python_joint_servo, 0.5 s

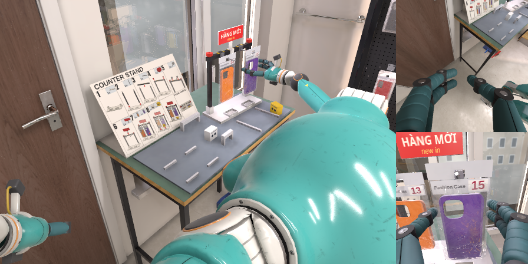R joints 14 50 30 75 -78 23 -147, 558 -678 214, 99 -12 1, -12 -99 -1, 91, tips 0 -54 145, 12 54 147, -12 54 147. L joints 61 127 -61 131 -40 31 -134, 383 334 245, 48 -47 -74, -70 -71 0, 18, tips 0 18 145, 12 -17 147, -12 -16 147. Torso joints 468. Base. Camera -94 421 713, 56 -62 -55, -76 -65 -3
right.servo_j([0.247, 0.880, 0.519, 1.307, -1.362, 0.407, -2.564])
right.gripper.move(0.091)
right.move_thumb(0.000, -0.054, 0.145)
right.move_index(0.012, 0.054, 0.147)
right.move_middle(-0.012, 0.054, 0.147)
left.servo_j([1.061, 2.216, -1.060, 2.279, -0.698, 0.540, -2.338])
left.gripper.move(0.018)
left.move_thumb(0.000, 0.018, 0.145)
left.move_index(0.012, -0.017, 0.147)
left.move_middle(-0.012, -0.016, 0.147)
torso.move(0.468)
base.move(0.000, 0.000, 0.000)

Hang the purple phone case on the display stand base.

right.servo_j([0.362, 0.874, 0.479, 1.198, -1.363, 0.418, -2.625])
right.gripper.move(0.076)
right.move_thumb(0.000, -0.039, 0.145)
right.move_index(0.012, 0.042, 0.147)
right.move_middle(-0.012, 0.043, 0.147)
left.servo_j([1.062, 2.217, -1.061, 2.279, -0.697, 0.540, -2.340])
left.gripper.move(0.017)
left.move_index(0.012, -0.016, 0.147)
left.move_middle(-0.012, -0.017, 0.147)
